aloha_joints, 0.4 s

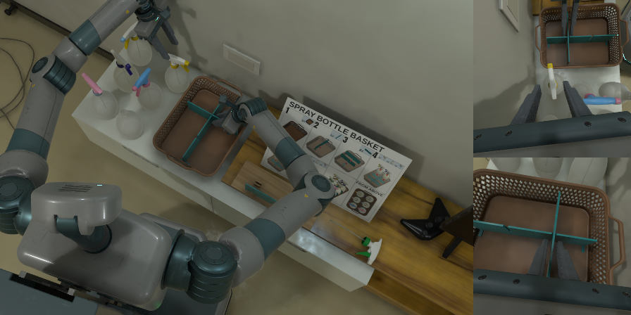R joints 54 29 -76 83 -104 54 -32, 643 -47 33, 10 51 -86, 98 -21 0, 20. L joints 68 22 -53 61 -106 96 -64, 755 158 226, -3 -30 -95, -99 11 0, 51. Torso joints 396. Base. Camera -51 -336 1687, 33 10 -94, 32 -95 1
[1.193, 0.378, -0.925, 1.067, -1.847, 1.671, -1.125, 0.40, 0.936, 0.511, -1.325, 1.449, -1.822, 0.941, -0.564, 0.16, 0.396, 0.000, 0.000, 0.000]

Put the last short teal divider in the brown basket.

[1.193, 0.378, -0.925, 1.068, -1.847, 1.671, -1.125, 0.40, 1.007, 0.619, -1.292, 1.635, -1.788, 1.036, -0.472, 0.16, 0.396, 0.000, 0.000, 0.000]
